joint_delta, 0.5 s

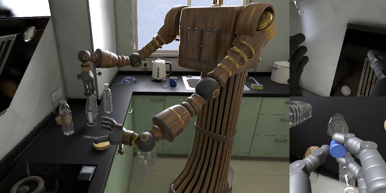R joints 27 39 75 35 -105 -90, 554 -532 236, 0 0 -100, 15 99 0, 26, tips 0 -22 145, 23 2 145, 0 22 147, -23 2 145. L joints 43 -10 23 -82 56 -28, 739 -87 245, 46 -89 0, 89 46 0, 112, tips 0 65 145, 23 -64 147, 0 -64 147, -23 -64 147. Torso joints 930. Camera 1057 613 714, -60 -70 -39, -76 65 -1

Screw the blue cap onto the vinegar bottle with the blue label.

R504495492495502900485t500508498i500500500m500488497r500500500 L504501492504499496499t500500500i500500500m500500500r500500500
